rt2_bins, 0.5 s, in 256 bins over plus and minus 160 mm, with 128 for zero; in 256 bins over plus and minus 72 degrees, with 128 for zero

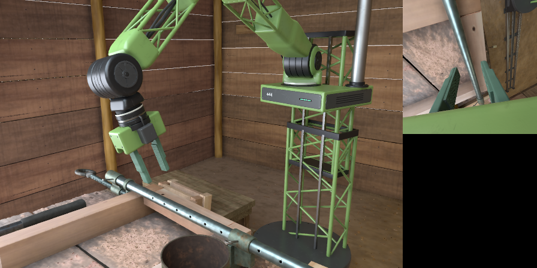R 939 364 975, -30 8 -95, -94 -21 28, 43. Base. Camera 1230 1032 1260, -51 -82 -25, -85 53 -2

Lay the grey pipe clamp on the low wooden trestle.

0 132 132 98 120 160 128 149 128 128 128
